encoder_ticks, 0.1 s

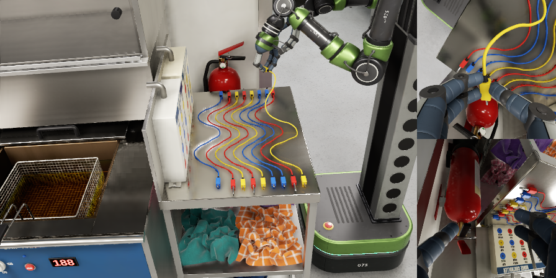R joints -8 -47 141 -37 -50 -78, 344 -209 142, 62 29 -73, -42 91 0, 71, tips 0 -45 145, 12 44 147, -12 44 147. L joints -28 -1 127 -26 -100 -124, 435 58 172, 2 -21 -98, 82 56 -10, 6, tips 0 11 144, 12 -12 146, -12 -13 147. Torso joints 757. Base. Camera 580 1411 878, 6 -80 -60, -100 0 -9
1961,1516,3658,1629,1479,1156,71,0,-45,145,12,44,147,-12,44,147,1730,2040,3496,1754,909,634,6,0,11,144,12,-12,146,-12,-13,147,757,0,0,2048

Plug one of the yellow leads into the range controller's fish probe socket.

1960,1516,3658,1629,1478,1156,72,0,-45,146,12,44,147,-12,44,147,1839,2137,3375,1713,866,735,0,0,-14,130,12,9,136,-12,10,136,757,0,0,2048
